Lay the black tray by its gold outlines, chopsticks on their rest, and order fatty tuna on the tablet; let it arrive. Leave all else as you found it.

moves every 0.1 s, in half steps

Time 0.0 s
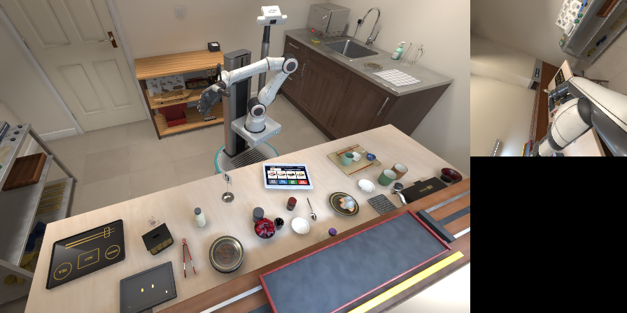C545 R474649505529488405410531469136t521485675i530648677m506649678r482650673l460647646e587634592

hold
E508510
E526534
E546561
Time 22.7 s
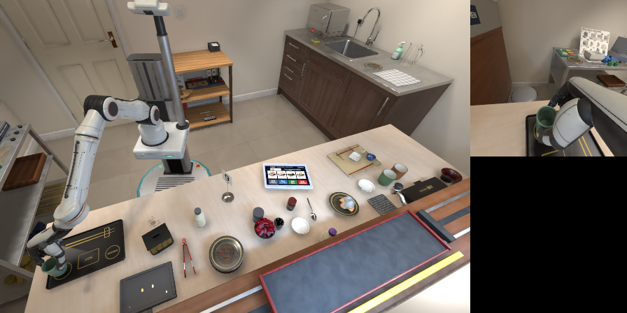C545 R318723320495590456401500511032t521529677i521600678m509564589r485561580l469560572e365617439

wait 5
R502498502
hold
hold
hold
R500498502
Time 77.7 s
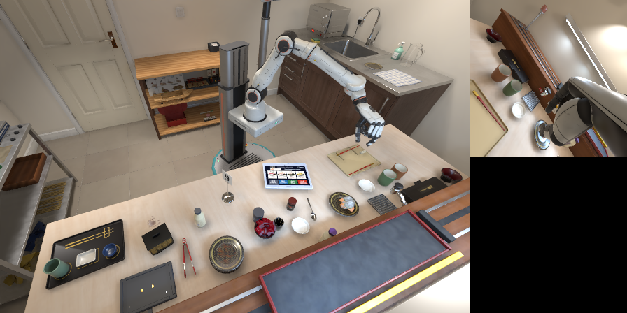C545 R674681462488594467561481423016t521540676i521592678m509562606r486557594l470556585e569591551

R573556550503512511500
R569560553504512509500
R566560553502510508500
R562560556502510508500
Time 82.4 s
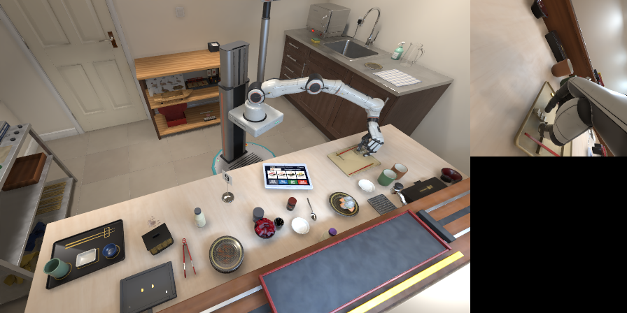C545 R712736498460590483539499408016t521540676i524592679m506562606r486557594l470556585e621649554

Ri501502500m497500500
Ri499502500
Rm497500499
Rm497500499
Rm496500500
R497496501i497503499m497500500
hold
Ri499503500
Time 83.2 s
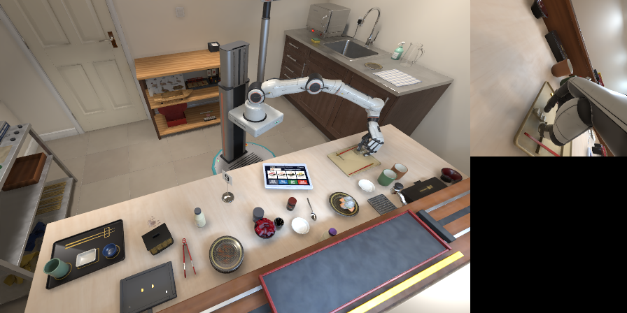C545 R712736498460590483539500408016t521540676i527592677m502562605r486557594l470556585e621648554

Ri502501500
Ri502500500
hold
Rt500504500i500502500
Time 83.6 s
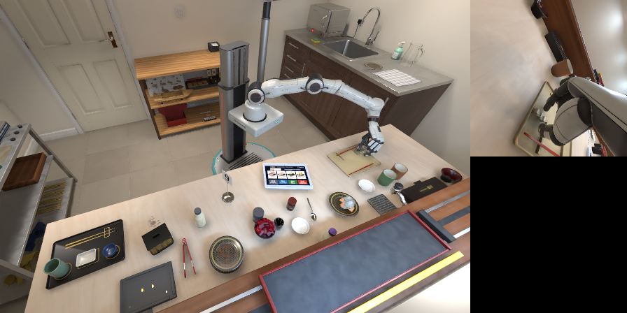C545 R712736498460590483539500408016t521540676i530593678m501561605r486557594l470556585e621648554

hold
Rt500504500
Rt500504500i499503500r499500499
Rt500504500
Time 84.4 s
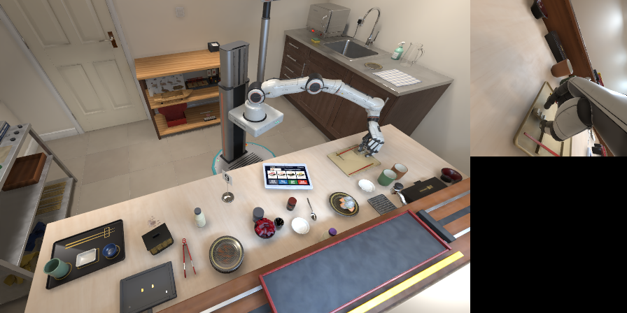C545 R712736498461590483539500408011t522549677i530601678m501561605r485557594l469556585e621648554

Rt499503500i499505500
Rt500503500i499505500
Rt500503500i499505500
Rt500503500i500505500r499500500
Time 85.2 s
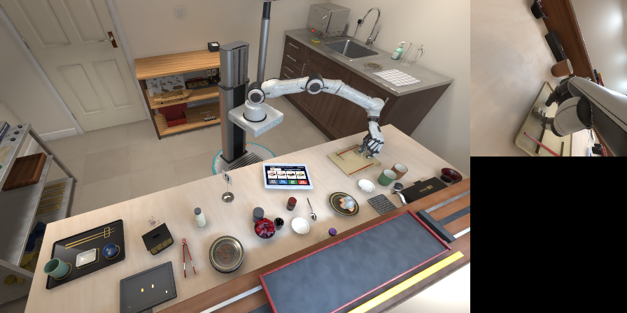C545 R712736498461590483539500408008t521557677i529611678m502561605r484557594l469556585e621648554

Rt500503500i497503500
Rt500499500i497502500
Rt500501499i498497500m500500499r500500498l501500498
Rt501505498i499492500m500499496r500500496l501500496
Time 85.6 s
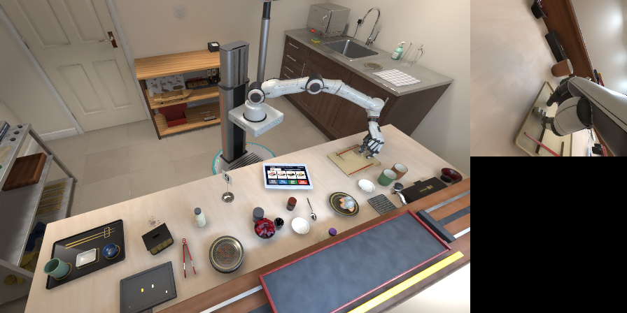C545 R712736498460590483539500408008t521558676i526613678m502561605r484557594l469556585e621648554

Rt500501500i499498500m499501501r500500501l501500500
Ri498497500r500500502
Ri498497500m500501503
Rt499500500i498497500
Rt500501500
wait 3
Rt500499500i499499500m500501501
Rt500498500i499501500
Rt500500501i499497500
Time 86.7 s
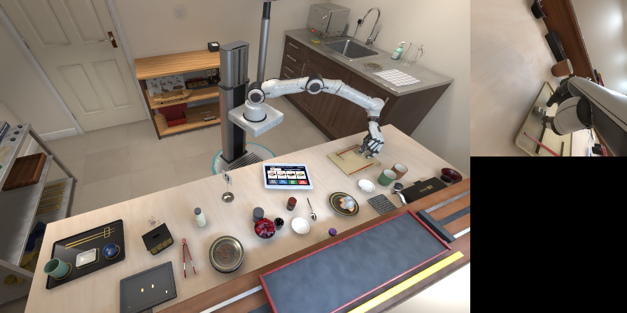C545 R712736498460590483539500408005t521559676i525612678m501561604r484557594l469556585e621648554

Rt500501500i498496500
Rr501500500
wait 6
Ri499498500
Rt500503498i499494499m501501497r500501496l501500497
Rt500505498i499492499m501499495r500500496l501501496
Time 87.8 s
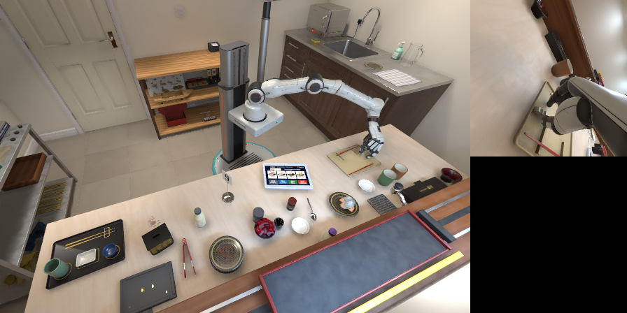C545 R712736498460590483539500408005t522560676i525612678m501561604r485557593l469556584e621648554

Rm501499495r500500496
Rt500503499m500500495r500501496l501501496
Rt500494502i499500500m499502506r500500504l501499504
Rt499495503i498498501
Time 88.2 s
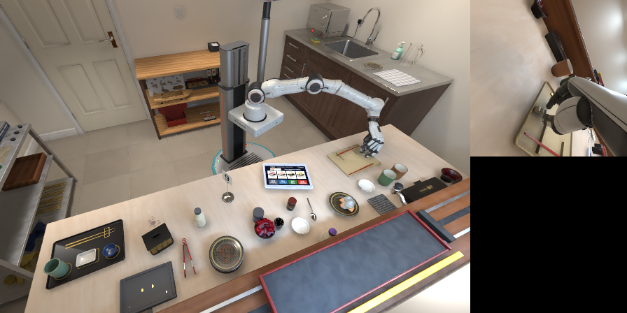C545 R712736498460590483539500408000t522564675i524605677m502560599r485557589l470557580e621648554

Ri498498501
Ri498497500l500500501
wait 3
Rt501501499i499500500
Rt501505498i499496499m500502501r500500499l501500499
Rt500499500i498496500m500502503r500500501l501500500
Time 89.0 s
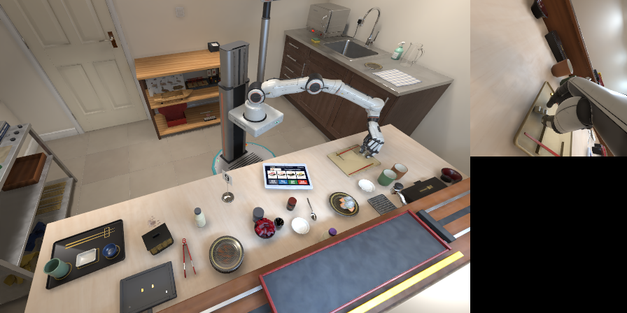C545 R712736498460590483539500408001t522563676i524609678m502560603r485557593l470556584e621648554

hold
hold
Rt500499500
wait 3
Rt500498500i498500500
Rt501502499i499496499m500502501r500500498l500500499
Rt501506498i499491499m500501497r500500496l501500496
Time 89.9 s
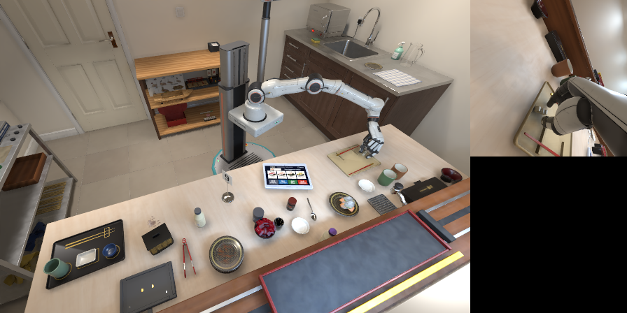C545 R712736498460590483539500408005t521559676i524611678m502560603r485557594l470555584e621648554

Rt501507498i499490499m501499495r500500496
Rm501499495r500500496l502501496
Rt500503499i499495499m500500495r500501496l501501496
Rt500503499i499496499m500500496r500501496
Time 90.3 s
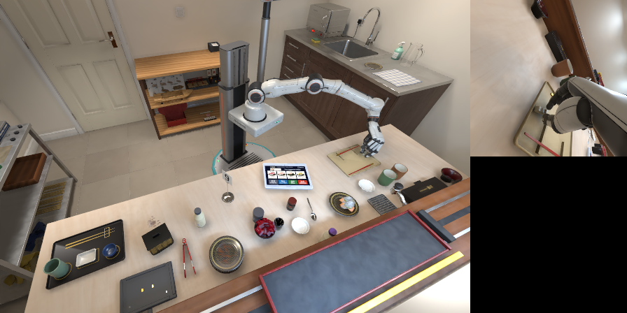C545 R712736498460590483539500408000t522566674i523602677m503559596r486557588l470556579e621648554

Rm500501496r500501496l500501497
Ri500498500m500501497r500501496l500501497
Rt499483503i499492501m500503509r500500505l500499504
Rt500466502i499496501m501501511
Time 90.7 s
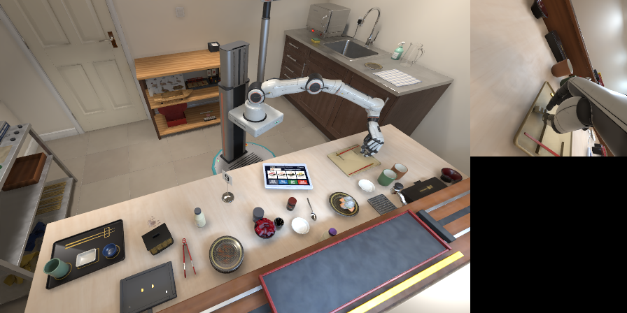C545 R712736498460590483539500408000t522567674i522600677m503560593r486558584l469558576e621648554

Rt499470502i499497501m502501509
Rt499485500r500500503l501500502
Ri499494499m502502505r500500503l501500502
R498490499r500500503l500500503
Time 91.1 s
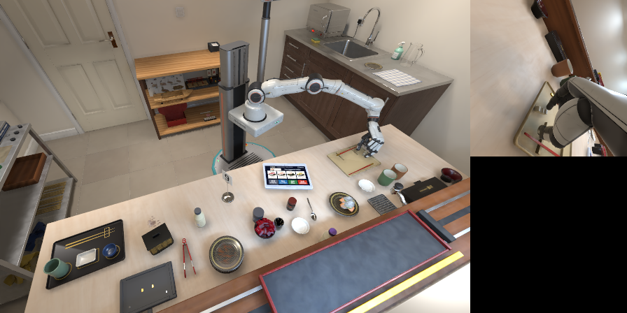C545 R712736498460590483539500408024t521535676i522603679m505559600r486557592l470556582e621648554

R497480501m501502503l500500502
R495468501m501502503
R491462504m500503503
R484468504m500502503
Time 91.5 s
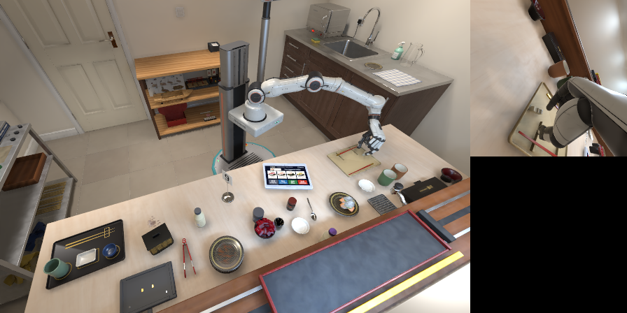C545 R711730498461590483539500408023t521535676i522601678m507559602r486557594l469556584e620644554

R477478507i500496500
R480490507
hold
hold
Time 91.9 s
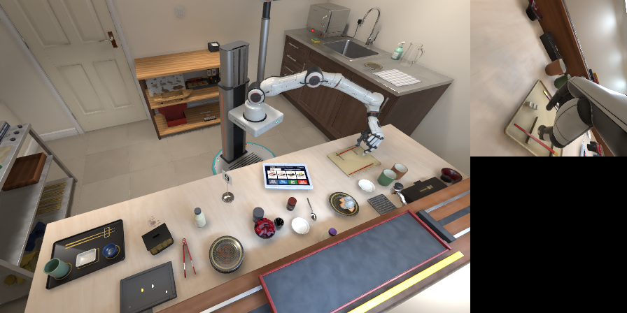C545 R708728500461590483539500408023t521535676i522601679m507559603r486557594l469556584e618638555

hold
Rm499502502
Rt500497501i500502501m499501505
Rt500483503i501516503m498501522
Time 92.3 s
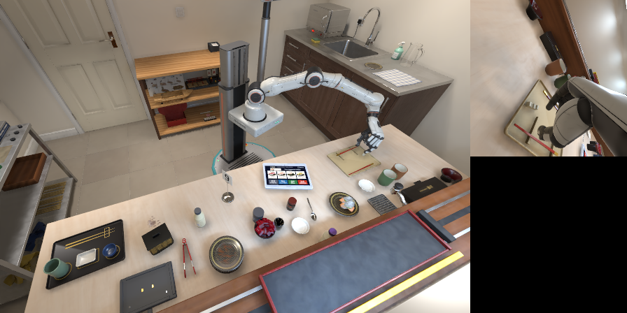C545 R708728500461590483539500408025t521534677i523602679m506559604r486557594l469556584e618639555

Rt500466502i503532501m499533559
Rt501461499i508537497m501564565
Rt501469496i506521497m501577545
Rt500483496i507513497m500553514
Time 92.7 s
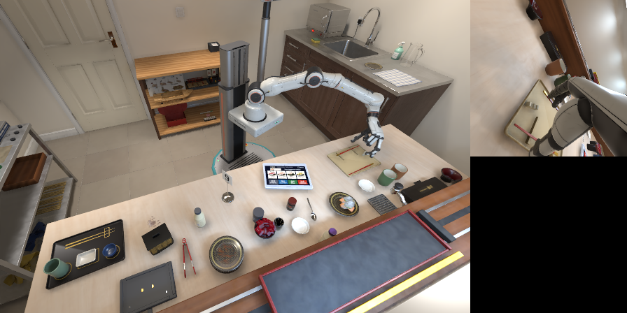C545 R708728499460590483539500408127t522489676i531644678m507631679r486557594l469556584e618639555

Rm501528501
hold
Rt500499500m501505499
hold
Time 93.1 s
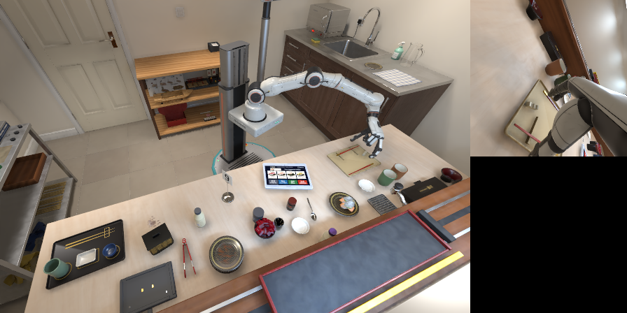C545 R708728500460590483539500408136t521484675i534648677m508649678r486557594l469556584e618639555

Ri498500500m500489500
Ri493500500m498457491
Ri490500499m499426462
Ri491500499m501434441
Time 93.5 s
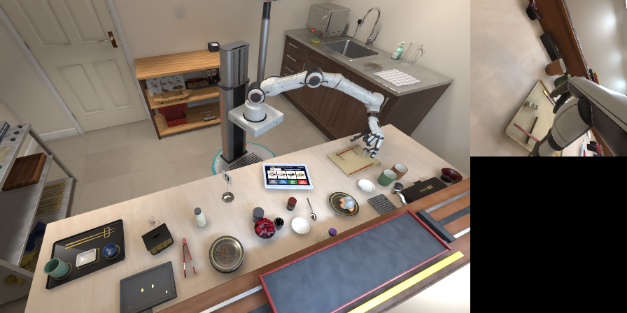C545 R708728500460590483539500408109t521484675i525648677m505581651r486557594l469556584e618639555

Rm505465443
hold
Rm500498488
Rm500500497
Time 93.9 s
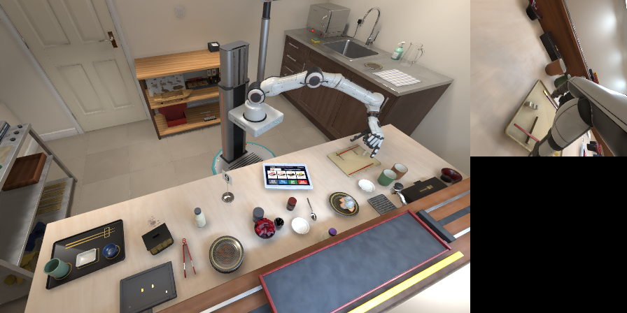C545 R708728500460590483539500408100t521484675i522648676m509562605r486557594l469556584e618639555

hold
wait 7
R499496497503494495500t500505501i499488502
R502496492504488489500t500510501i499482502
R504494486509484482500t500512501i500484501
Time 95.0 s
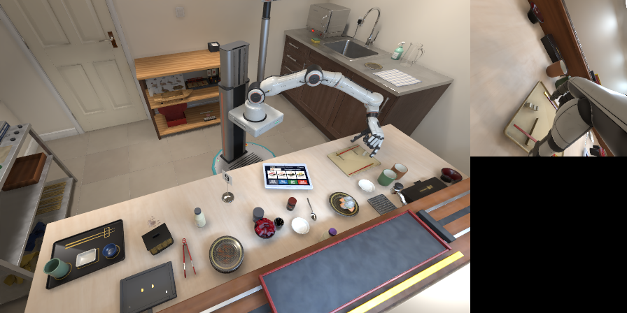C545 R709728499464592483543500410087t521490676i521636678m509562605r486557594l469556584e616635554

R504496486513482478500t500513500i500488500
R504494486515478474500t500512500i500488500
R504494486515476474500t500512500i500487500
R504496486517478475500t500512500i500488500
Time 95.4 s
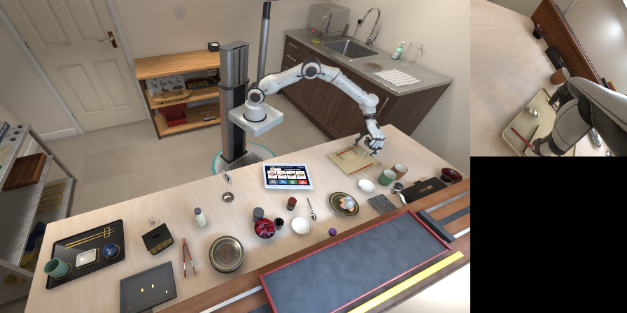C545 R711728496479597487555500417065t521505677i521621678m509562605r486557594l469556584e608622551

R504496486516480477500t500512500i500488500
R503498488514484480500t500511500i500488500
R499500490514486485500t500511500i500488500
R499504495512488488500t500510500i500488500
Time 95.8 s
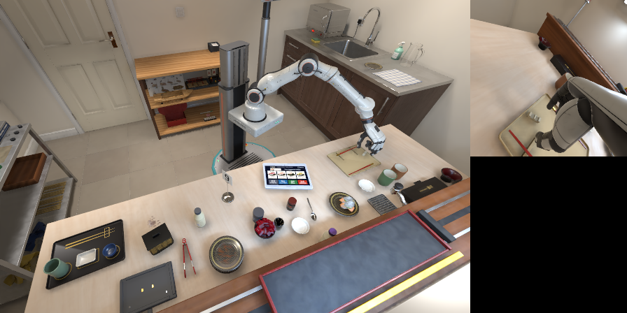C545 R713729494495600496568501426040t521522677i521603678m509562605r486557594l469556584e602617546

R498504496508492491500t500510500i500490500
R497500498504496493500t500510500i500495500
R496500500t500511500i500497500
R497498501t500503499i500495499
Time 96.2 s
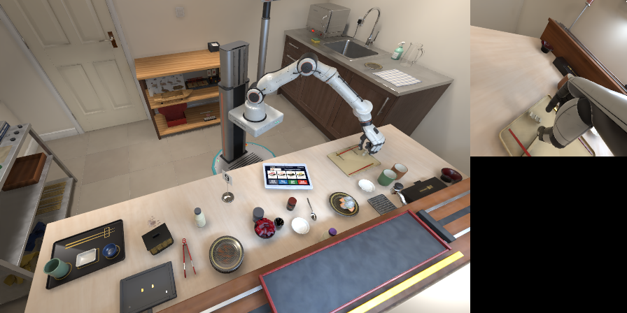C545 R713729494500600500571500429022t521535677i522595678m509562605r486557594l469556584e601615545

Rt501512497i502483496m500500497r500500497l501500498
Rt500503500i499500500m500500501r500500501l501499501
Rt500508499i500495499m500500499r500500499l501500500
Rt499496502i498508502m500500502r500500501l500500501
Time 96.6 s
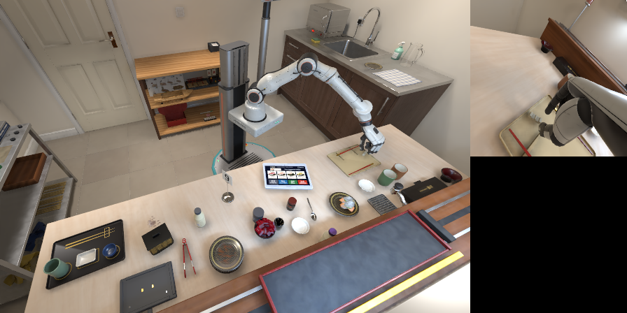C545 R713729494500600500571500429011t522542676i522587677m509562605r486557593l470555584e601615545

Rt499498501
Ri499506501m500500501
hold
Ri500501500m499500500
hold
R500500500i500501500
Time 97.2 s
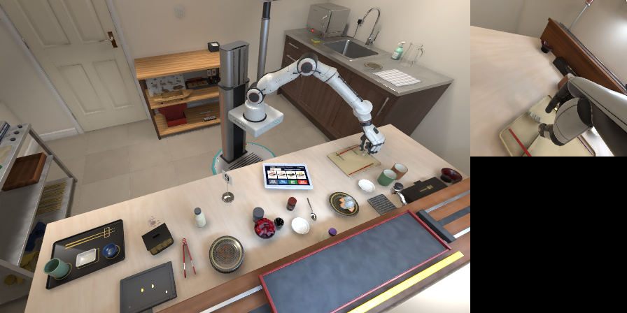C545 R713729494500600500571500429016t521540677i522592678m508562606r486557594l469556584e601615545

R500504500500502500500i500501500
R499508502
R499508502i500501500
R498506499i501501500m499500499
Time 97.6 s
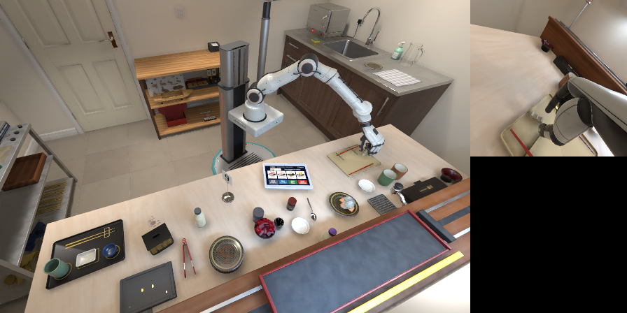C545 R713731494500600500570500429016t521540677i522592678m508562606r486557594l469556584e602617544

R498506499
R498506499
R497508501m499499500
R497508501i500501500
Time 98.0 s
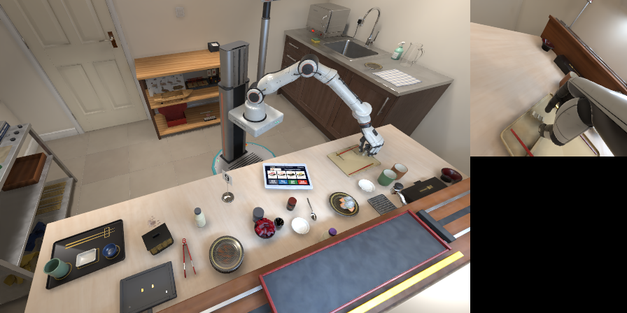C545 R713733494500600500570500429016t521540677i523592678m507562605r486557594l469556584e602617544

R497508501m499500500
R497508501i500501500
R497506501i501501500
R497506501m499500500
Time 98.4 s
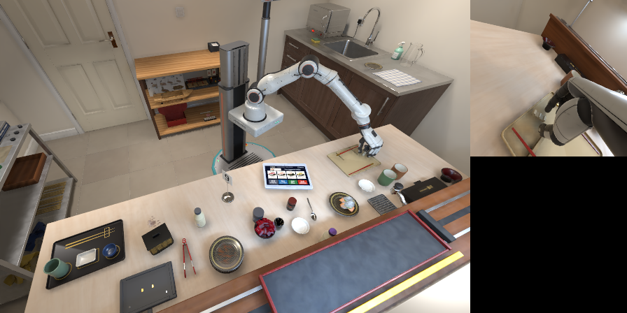C545 R713735494500600500570500429016t521540677i524593678m507562606r486557594l469556584e603618544

R498506499
R498504499
R497498501
Ri499501501m499500500
hold
